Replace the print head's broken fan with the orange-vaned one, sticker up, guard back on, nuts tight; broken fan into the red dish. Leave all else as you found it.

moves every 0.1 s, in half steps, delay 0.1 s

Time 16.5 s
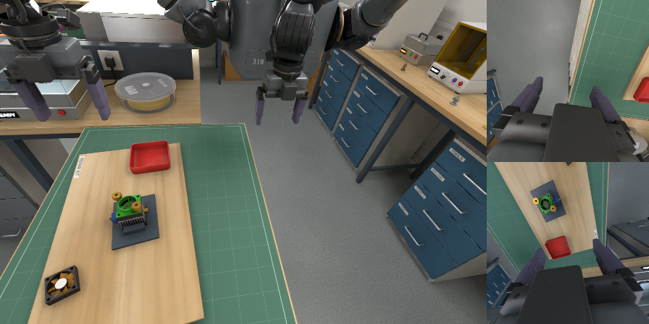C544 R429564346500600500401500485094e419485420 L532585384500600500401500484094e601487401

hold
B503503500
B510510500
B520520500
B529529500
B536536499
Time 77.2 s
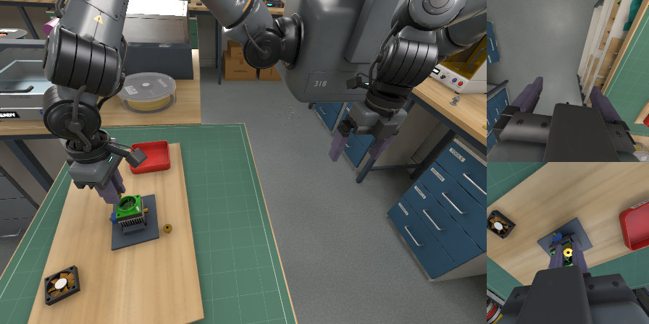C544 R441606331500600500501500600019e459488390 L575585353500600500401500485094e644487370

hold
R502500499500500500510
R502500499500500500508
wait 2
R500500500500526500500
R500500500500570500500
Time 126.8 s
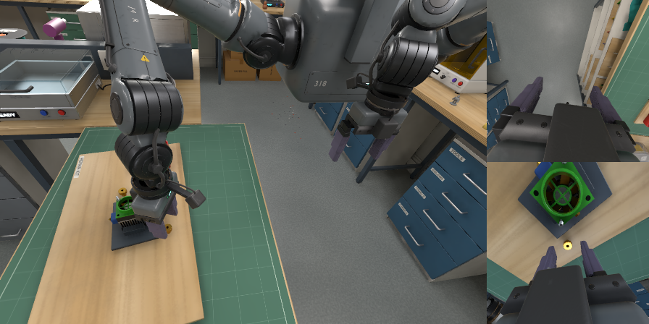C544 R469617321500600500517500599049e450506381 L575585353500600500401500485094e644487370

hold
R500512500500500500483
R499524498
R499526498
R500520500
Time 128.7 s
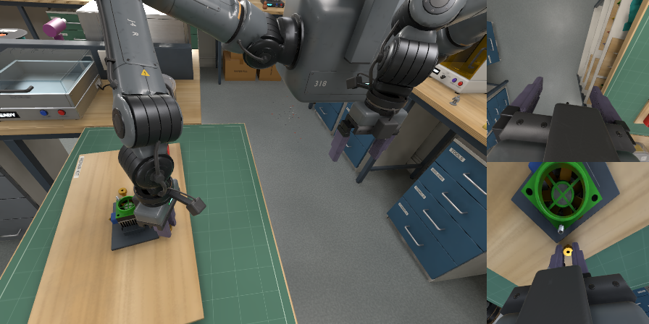C544 R469621321500600500517500599019e449508379 L575585353500600500401500485094e644487370

R496432501500490500500e503470529
R488420502500488500500
R481418505501488502500
R468436508501488502500
R451466512502488499500
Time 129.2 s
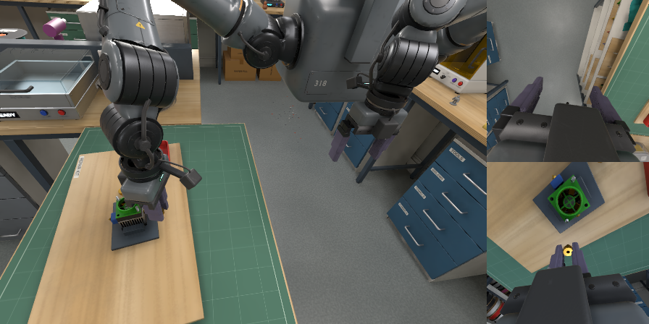C544 R466603321500600500508500600018e451499387 L575585353500600500401500485094e644487370

R446488513502490499500
R455498511500494500500
R469506507498496501500
R485514504
R496512501
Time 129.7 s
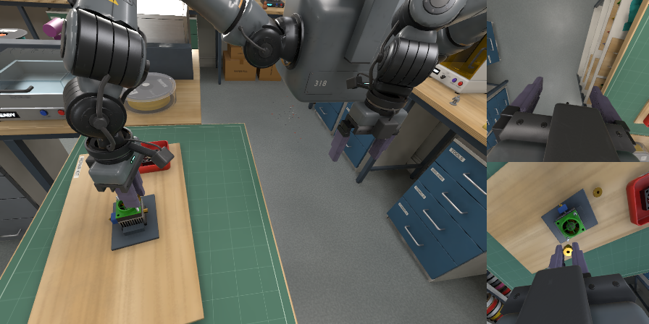C544 R454599324500600500500500600018e450498393 L575585353500600500401500485094e644487370

hold
hold
R500500500
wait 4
R499502498
R497504500
R498506501
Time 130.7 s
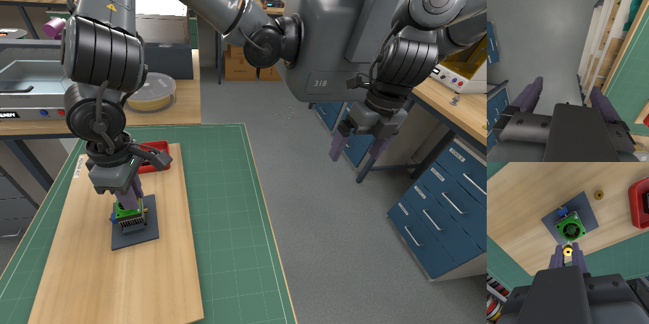C544 R454601324500600500500500600018e450498393 L575585353500600500401500485094e644487370

R500506500
R502506499
R500504500
R500506500
R500506500
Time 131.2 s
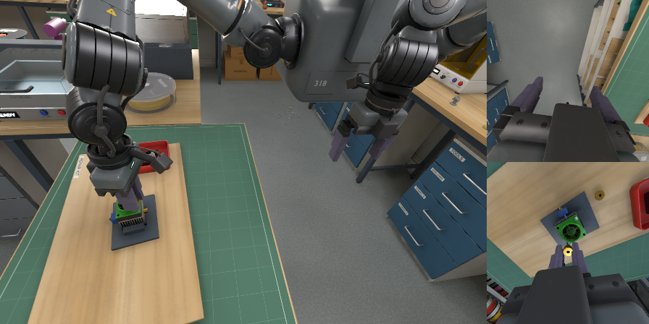C544 R453602325500600500500500600018e449499392 L575585353500600500401500485094e644487370

hold
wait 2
R500504500
R500510500
R500512500
R500510500500506500500
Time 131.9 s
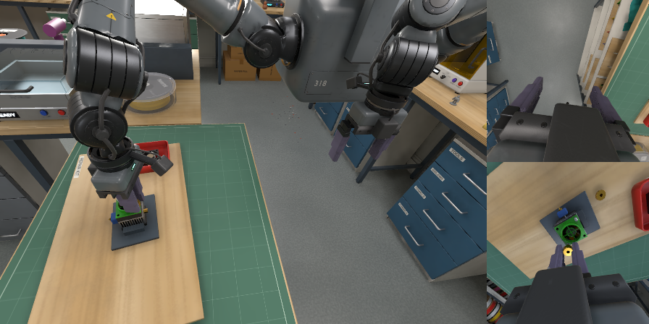C544 R454604325500600500500500600018e449500392 L575585353500600500401500485094e644487370

R499504498500544500500
R499504498500588500500
R499504498500606500500
R499502498500610500500
R497504500500610500500
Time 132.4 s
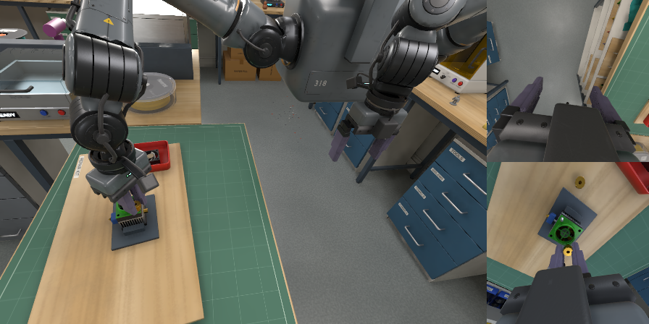C544 R454605325500600500551500586019e446505392 L575585353500600500401500485094e644487370

R497504500500610500500
R497504500500610500500
R497502500500610500500e496510501
R497502500500610500500
R497504500498610501500e502498499
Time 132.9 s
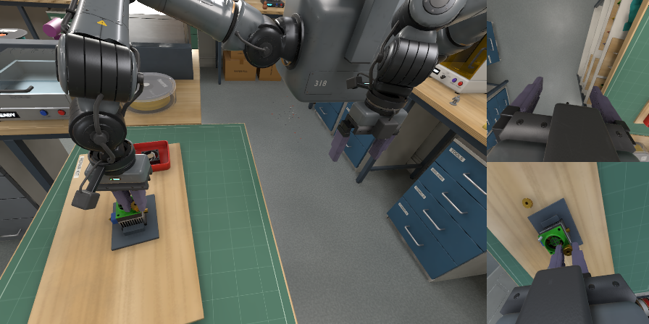C544 R454605325500600500600500500018e443511393 L575585353500600500401500485094e644487370

R496502501498612501500
R496502501500612500500e500500500
R496502501501610502500e503496497
R496502501501610502500e503494497
R496502501500610500500e502496499
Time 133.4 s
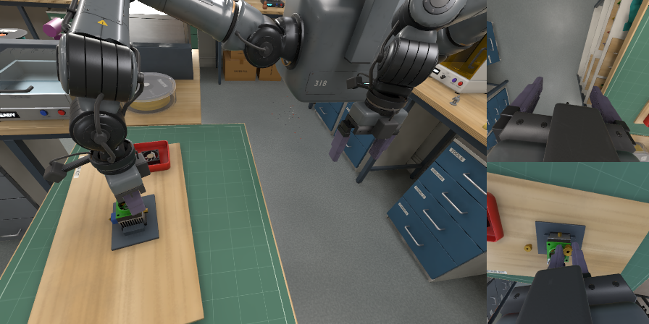C544 R454605325500600500550500414018e442511394 L575585353500600500401500485094e644487370

R497502503500610500500e498502501
R497502503501610502500e502500499
R497502503501612502500e497506500
R497502503500610500500e500498500
R498502504500610500500e502498499
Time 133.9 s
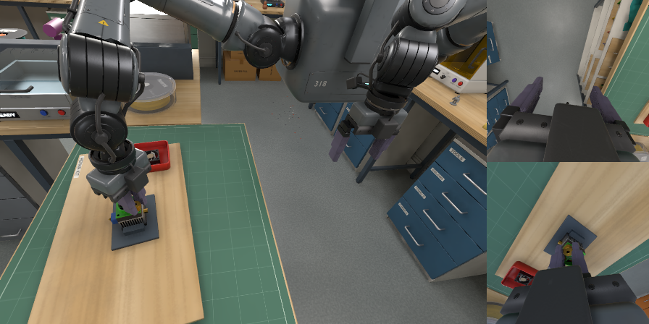C544 R454605324500600500451500413018e442511394 L575585353500600500401500485094e644487370

R498502504500610500500e503498497
R498502504502610499500e502500499
R500502503502610499500e497506500
R500502503502610499500e500500497
R500502503502610499500
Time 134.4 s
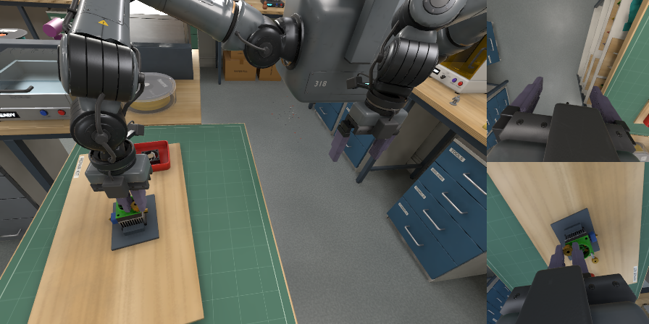C544 R454605324500600499400500498018e442511394 L575585353500600500401500485094e644487370

R500502503500602500500
R500502503500564500500e494514499
R500502503502522499500
hold
hold
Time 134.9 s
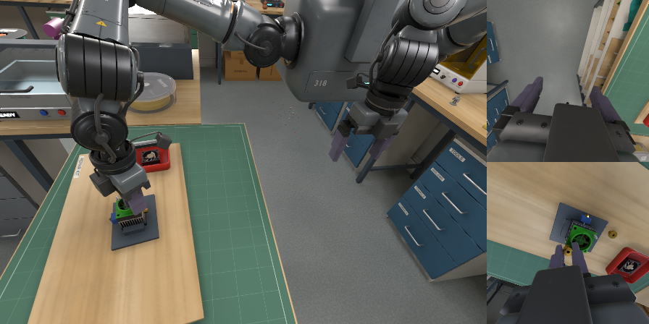C544 R454605324500600500423500564018e441513394 L575585353500600500401500485094e644486370

R500502503500500500510
R500502503500500500508
hold
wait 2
R502500499
R500500497500474500500
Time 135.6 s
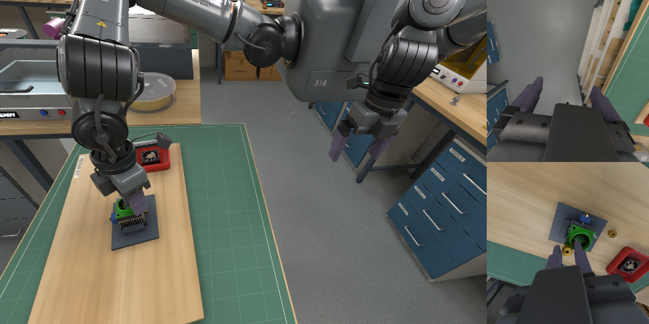C544 R453606325500600500423500564026e441513394 L575585353500600500401500485094e644486370

R500500500500430500500
R500500500500400500500
R500500500500392500500e518468493
R500500500501392502500
R500498500500390500500
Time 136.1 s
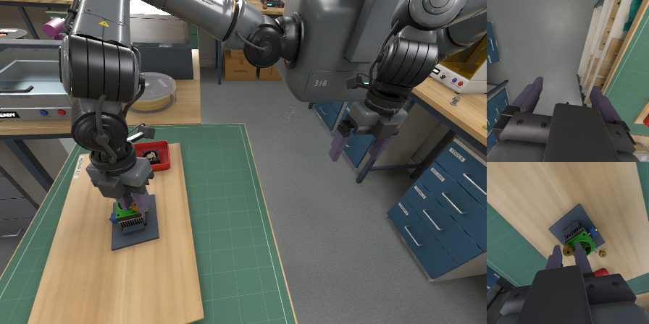C544 R454606325500600500400500503026e444509393 L575585353500600500401500485094e644487370

R500500500500390500500
R500500500500392500500e519470492
R500500500500390500500
R500498500500390500500
R500500500500390500500
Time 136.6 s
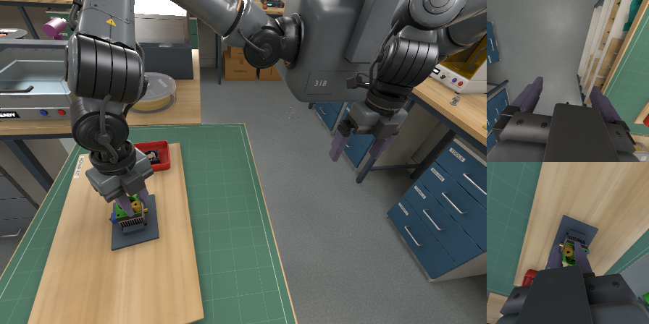C544 R454606325500600500447500415026e449500391 L575585353500600500401500485094e644487370

R500500500500392500500e527468488
R500500500500392500500
R499500498500390500500
R500500500500390500500
R500498500500392500500e515486496
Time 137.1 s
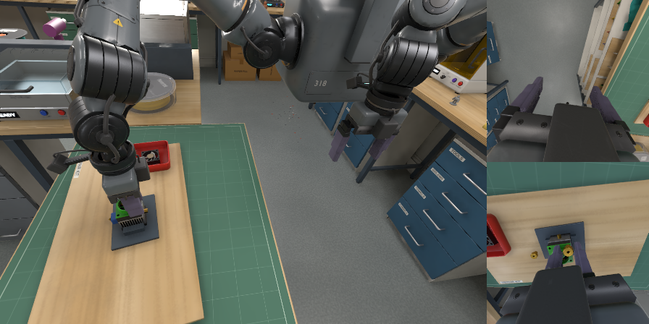C544 R454606325500600500547500412026e455493388 L575585353500600500401500485094e644487370

R498498501500392500500
R500500500499390498500e503496500
R500500500500390500500e498500501
R499500498500392500500e497502503
R500500500500392500500e498502501
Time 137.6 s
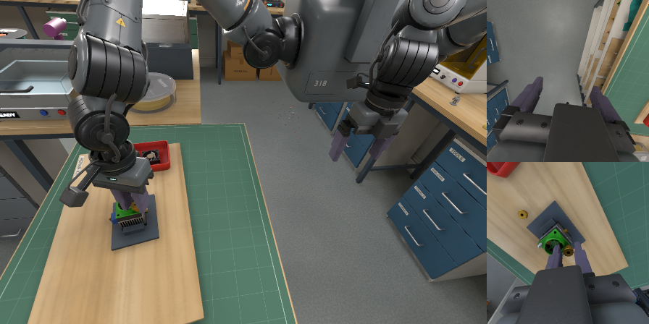C544 R453606325500600500600500497026e458490387 L575585353500600500401500485094e644487370

R500500500500390500500e500500500
R500500500500390500500e497502503
R500500500500390500500e500500500
R500500500500392500500e498500501
R500500500500392500500
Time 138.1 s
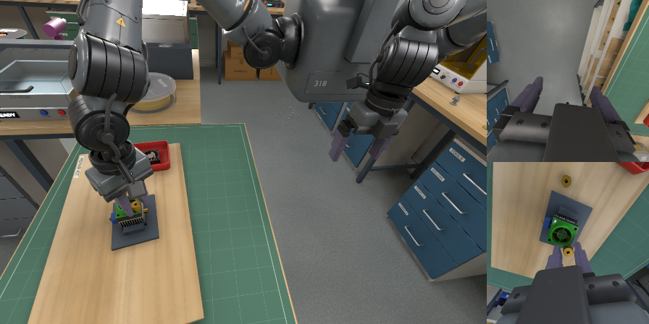C544 R453606325500600500553500585026e458490387 L575585353500600500401500485094e644487370

R499500498500416500500
R500500500500460500500
R500500500500490500500
hold
hold
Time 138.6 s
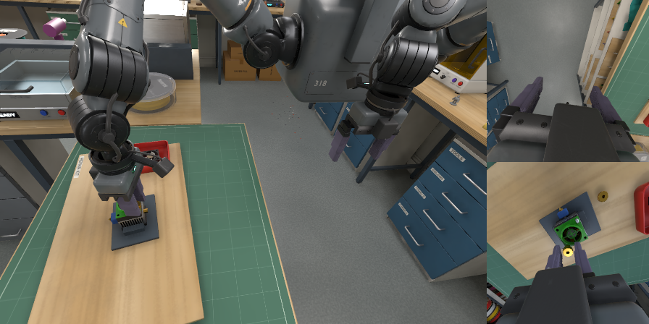C544 R453606325500600500497500600026e460489386 L575585353500600500401500485094e644487370

R500498500500500500473
hold
R500500500
hold
hold
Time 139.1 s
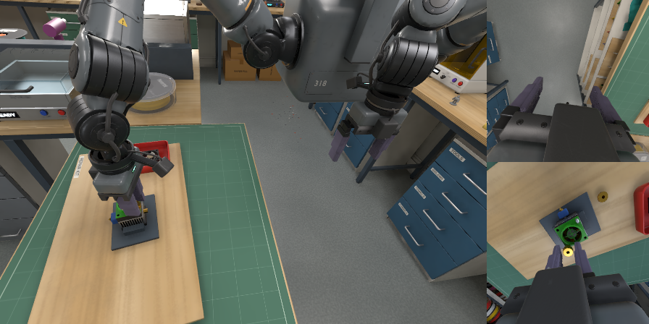C544 R453605325500600500496500600021e460488386 L575585353500600500401500485094e644487370

hold
R500500500500526500500
R500500500500570500500
R500500500500598500500
R500500500500608500500
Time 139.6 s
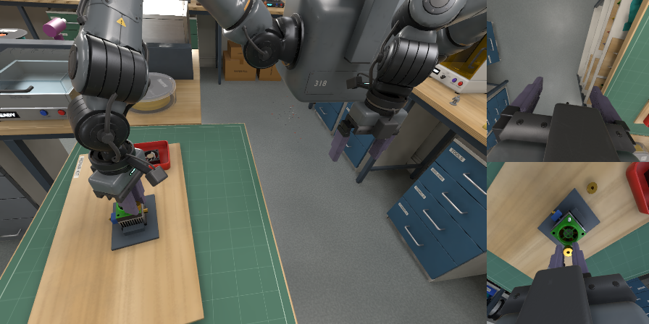C544 R453605325500600500531500595019e458490387 L575585353500600500401500485094e644487370

R500500500499610498500
R500500500499608498500
R500500500500608500500
R499500498500610500500
R499500498500610500500
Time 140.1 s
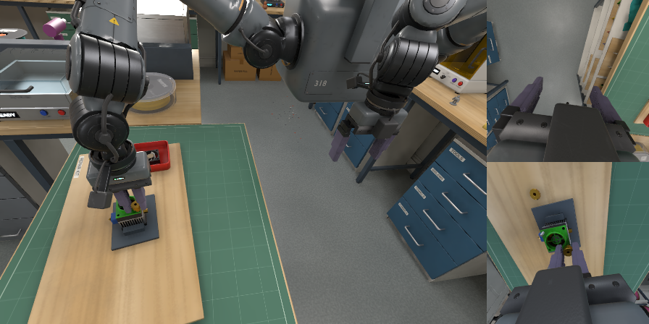C544 R454605325500600500598500521019e451498390 L575585353500600500401500485094e644487370

R499500498500608500500
R499500498500608500500
R497500500500610500500
R497500500500610500500
R497500500500610500500
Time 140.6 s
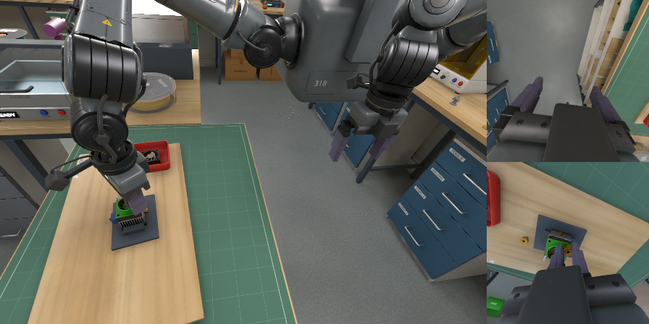C544 R454606325500600500567500426019e445506393 L575585353500600500401500485094e644487370

R497500500498610501500
R497500500498610501500e497506503
R497500500500608500500e501498502
R496500501500608500500e504492499
R496500501500610500500e502496499
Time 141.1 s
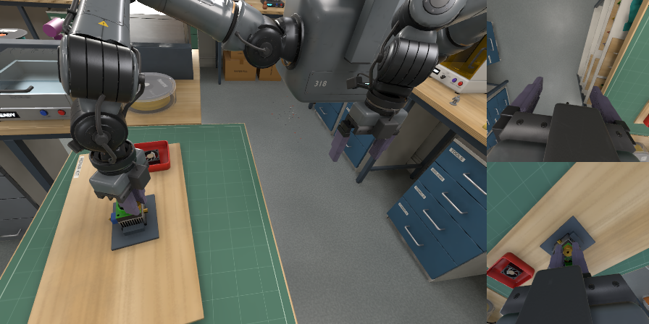C544 R454606324500600500470500405019e442511393 L575585353500600500401500485094e644487370

R496500501500610500500e500500500
R497500503500610500500e502498499
R497500503501608502500
R497500503501608502500e502498499
R497500503500610500500e501498502
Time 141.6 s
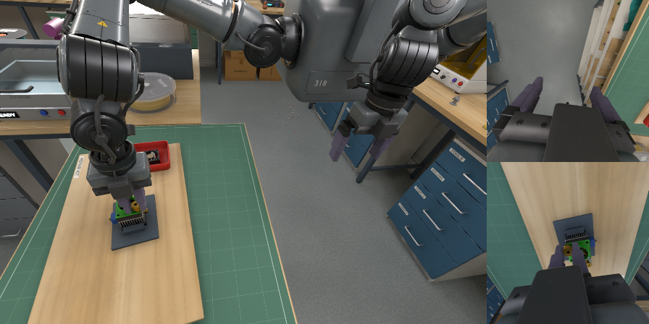C544 R454606324500600500403500478019e442512394 L575585353500600500401500485094e644487370

R497500503500610500500e503494500
R498500501500610500500e500498500
R500500503502584499500
R500500503502540499500
hold
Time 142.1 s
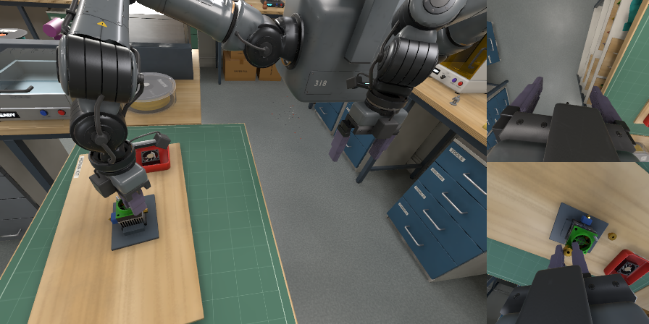C544 R453606324500600500422500563019e442512394 L575585353500600500401500485094e644487370

R500500503500500500500
hold
hold
R500500503500498500510
R500500503500498500508
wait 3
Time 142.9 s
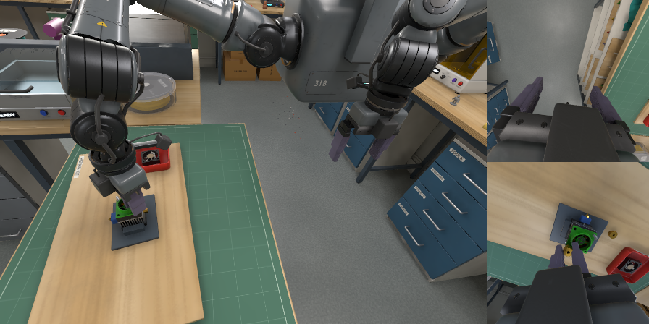C544 R453606324500600499423500564019e442512394 L575585353500600500401500485094e644487370

hold
R500500500500474500500
R500500500500430500500
R500500500500402500500e516470494
R500500500500392500500
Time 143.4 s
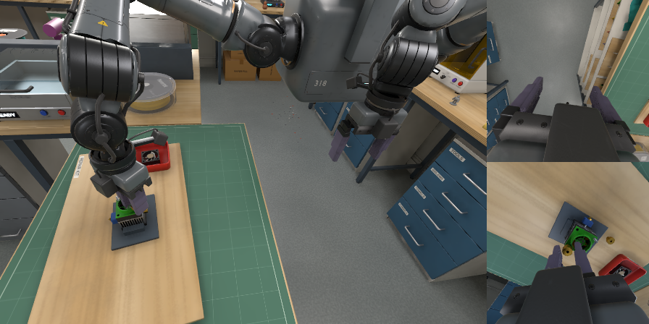C544 R453606325500600500410500543027e443511394 L575585353500600500401500485094e644487370

R500500500500390500500
R500500500500390500500
R502500499500390500500e522468489
R500500500501390502500
R500500500500392500500
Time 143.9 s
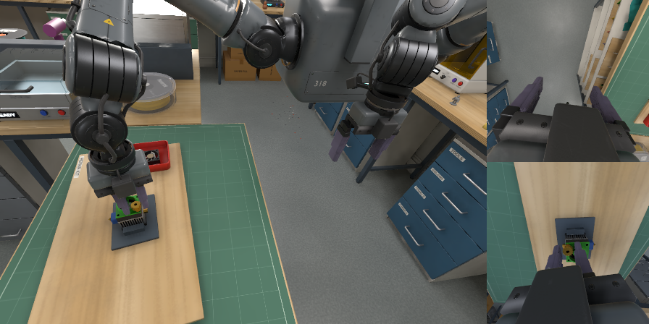C544 R453606325500600500417500443027e448502392 L575585353500600500401500485094e644487370

R499500498500392500500
R500500500500392500500e525468490
R500498500500390500500
R500498500500390500500
R500500500500392500500
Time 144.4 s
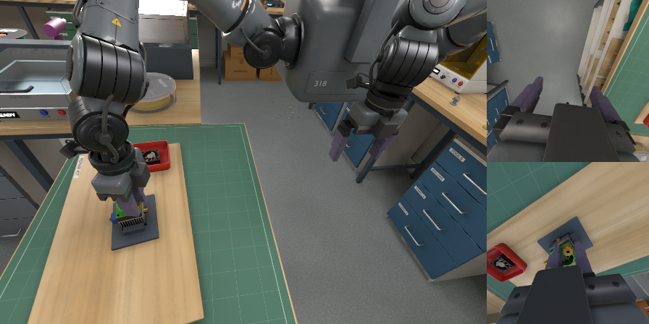C544 R453606325500600500507500400027e454494389 L575585353500600500401500485094e644487370

R500500500500392500500e513486494
R500500500500390500500
R500500500500390500500e503496500
R500500500500390500500e500500503
R500500500499392498500e498502504
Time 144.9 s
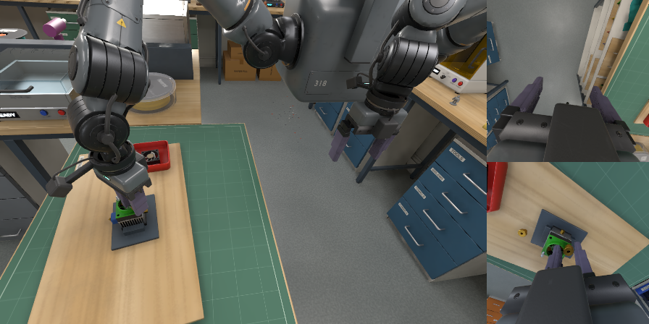C544 R453606325500600500590501457027e458490387 L575585353500600500401500485094e644487370

R500500500500392500500e497502503
R500500500500390500500e500500500
R500500500500390500500e498502501
R500500500500392500500e500500500
R500500500500392500500e497500500
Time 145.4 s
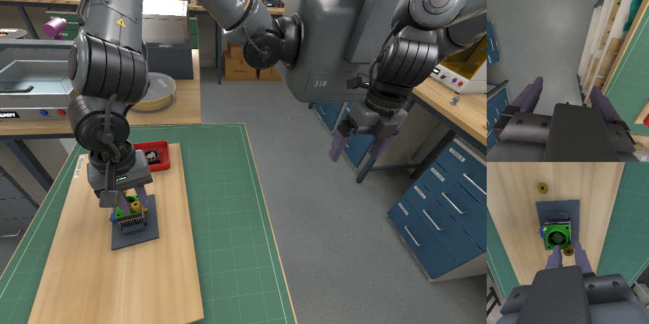C544 R453606325500600500583500556027e458491387 L575585353500600500401500485094e644487370

R500500500500390500500e497502500
R500500500500390500500e500500500
R500500500500416500500
R500500500500460500500
hold
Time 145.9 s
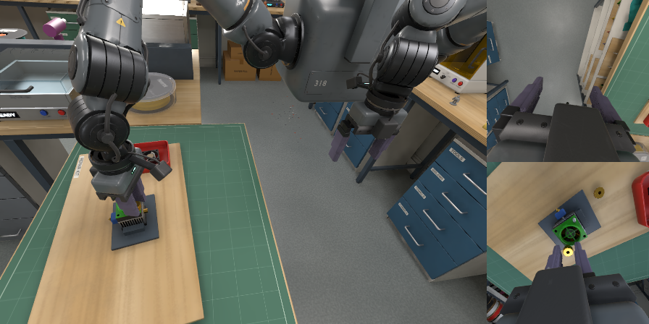C544 R453606325500600500501500600027e458490387 L575585353500600500401500485094e644487370

hold
hold
hold
R500500500500500500473
hold
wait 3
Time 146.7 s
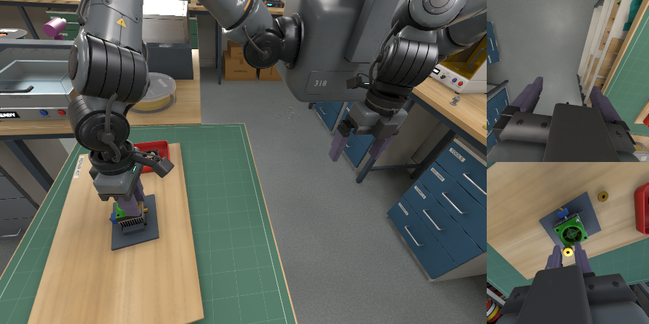C544 R453606325500600500496500600022e459490387 L575585353500600500401500485094e644487370

hold
R500500500500526500500
R500500500500570500500
R500500500500600500500
R500500500500608500500
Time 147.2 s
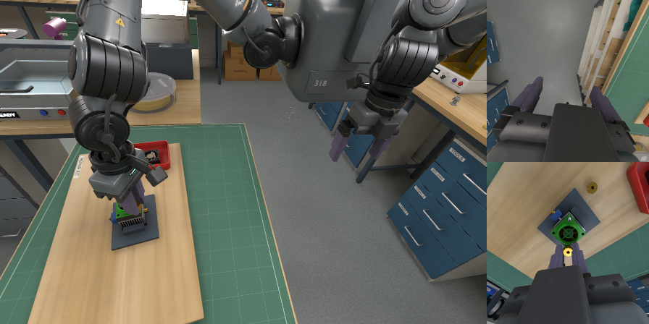C544 R453606325500600500531500595019e457491387 L575585353500600500401500485094e644487370

R500500500500608500500
R500500500500608500500
R499500498500610500500
R499500498499610498500
R499500498499610498500
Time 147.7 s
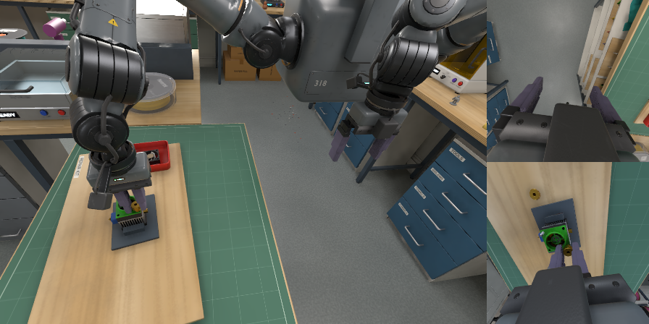C544 R454606325500600500598500521019e450499390 L575585353500600500401500485094e644487370

R499500498500608500500
R497500500500608500500
R497500500500610500500
R497500500500610500500
R497500500500610500500
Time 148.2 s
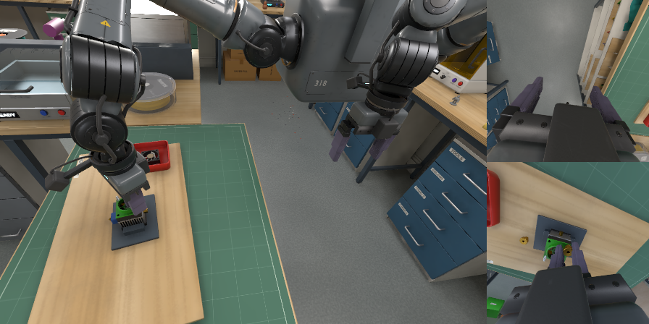C544 R454606325500600500567500426019e444508393 L575585353500600500401500485094e644487370

R497500500500610500500e494514502
R497500500500608500500e502498499
R497500500501608502500e503494497
R497500500501610502500e503494497
R497500500500610500500e498502501
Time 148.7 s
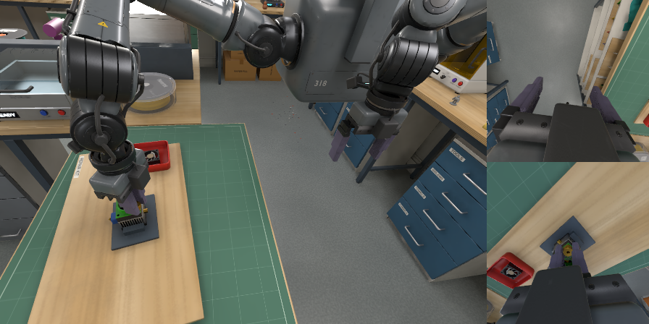C544 R454606325500600500470500405019e442511393 L575585353500600500401500485094e644487370

R497500500500610500500e501496502
R498500501501610502500
R498500501501610502500e502496499
R498500501500608500500e503494500
R498500501500608500500e500498503
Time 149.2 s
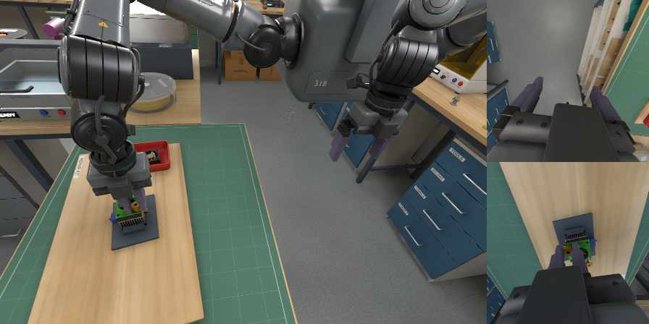C544 R454606324500600500402500478019e442511393 L575585353500600500401500485094e644487370

R498500501500610500500e500498500
R498500501500610500500
R498500501500584500500
R498500501500540500500
hold
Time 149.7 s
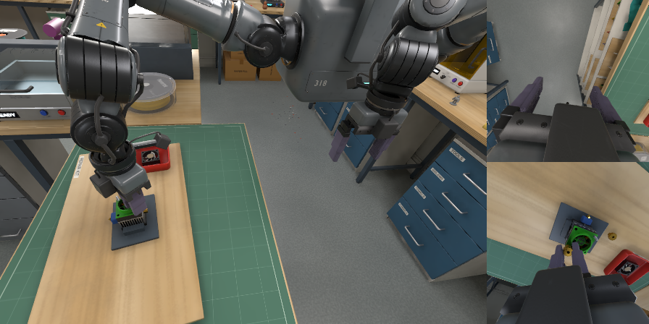C544 R453606324500600500422500562019e441513394 L575585353500600500401500485094e644486370

hold
R498500501500500500510
R498500501500500500508
R498500501500498500500
hold
hold
